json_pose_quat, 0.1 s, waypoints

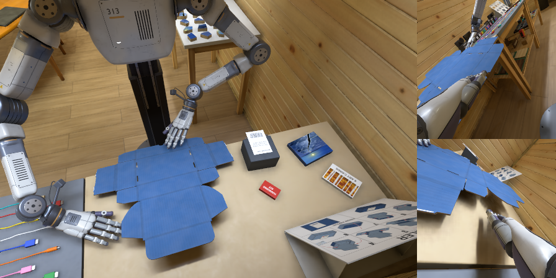R 573 -275 781, 15 18 -97, 37 90 22, 28, tips 55 104 74, 26 140 101, 4 154 102, -18 145 97, -40 123 85. L 216 87 750, 16 -15 -98, -72 66 -22, 29, tips 55 -104 74, 26 -141 100, 5 -155 100, -18 -146 96, -39 -122 87. Base. Camera 919 12 1646, -58 18 -80, 28 96 2
{"right": {"position": [0.573, -0.275, 0.781], "rotation": [0.056, 0.194, 0.974, 0.101], "gripper": 0.028, "thumb": [0.055, 0.104, 0.074], "index": [0.026, 0.140, 0.101], "middle": [0.004, 0.154, 0.102], "ring": [-0.018, 0.145, 0.097], "little": [-0.040, 0.123, 0.085]}, "left": {"position": [0.216, 0.087, 0.750], "rotation": [0.043, -0.402, 0.909, -0.100], "gripper": 0.029, "thumb": [0.055, -0.104, 0.074], "index": [0.026, -0.141, 0.100], "middle": [0.005, -0.155, 0.100], "ring": [-0.018, -0.146, 0.096], "little": [-0.039, -0.122, 0.087]}, "base": [0.000, 0.000, 0.000]}

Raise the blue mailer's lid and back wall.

{"right": {"position": [0.590, -0.189, 0.773], "rotation": [0.077, 0.170, 0.976, 0.113], "thumb": [0.056, 0.104, 0.074], "index": [0.027, 0.143, 0.097], "middle": [0.004, 0.153, 0.102]}, "left": {"position": [0.217, 0.087, 0.749], "rotation": [0.040, -0.404, 0.909, -0.094], "gripper": 0.028, "index": [0.026, -0.143, 0.097], "middle": [0.004, -0.152, 0.104], "ring": [-0.018, -0.145, 0.097], "little": [-0.040, -0.123, 0.085]}}
